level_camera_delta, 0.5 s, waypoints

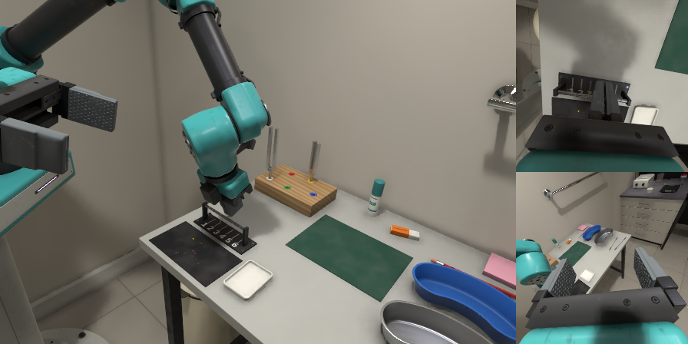R -172 141 332, 97 23 -6, -6 0 -100, 94. L -29 411 607, 23 94 26, 75 0 -66, 1. Camera 480, 3 47 88, 100 -6 0

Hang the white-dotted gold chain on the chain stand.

R500500500 L505513505500500500504
